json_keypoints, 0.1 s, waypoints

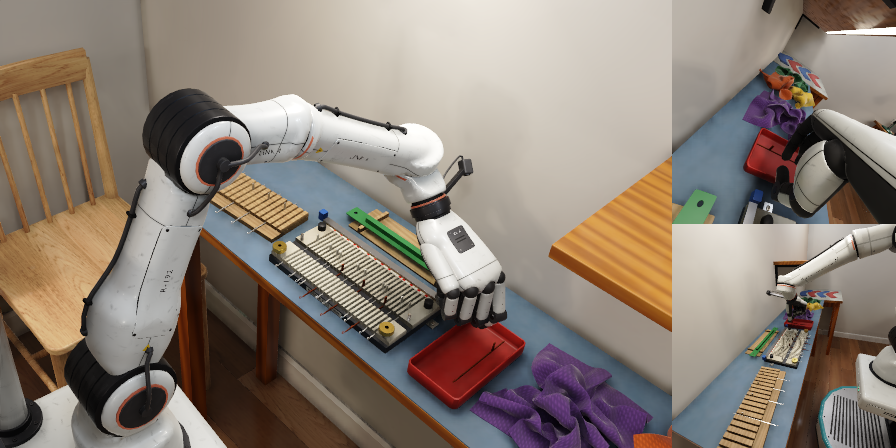R 598 -154 55, 4 -8 -100, -5 -100 8, 2, tips 24 50 155, 25 84 157, 9 61 102, -14 58 87, -31 56 80. Base. Camera -182 -648 936, 53 57 -62, 77 -63 8
{"arm": {"points": [593.1, -143.9, 174.3, 598.6, -143.2, 54.0, 597.6, -164.9, 55.7], "thumb": [24.5, 49.8, 154.5], "index": [25.5, 84.5, 156.8], "middle": [9.0, 61.2, 102.0], "ring": [-14.4, 58.5, 87.3], "little": [-31.2, 55.8, 80.1]}, "base": [0.0, 0.0, 0.000]}

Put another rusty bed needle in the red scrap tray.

{"arm": {"points": [569.9, -64.4, 166.1, 575.1, -63.4, 45.7, 574.0, -85.7, 47.6], "thumb": [24.4, 49.3, 154.3], "index": [25.4, 84.2, 156.7], "middle": [8.8, 61.5, 105.2], "ring": [-14.3, 58.2, 91.3], "little": [-29.9, 55.9, 83.1]}, "base": [0.2, 0.0, 0.000]}
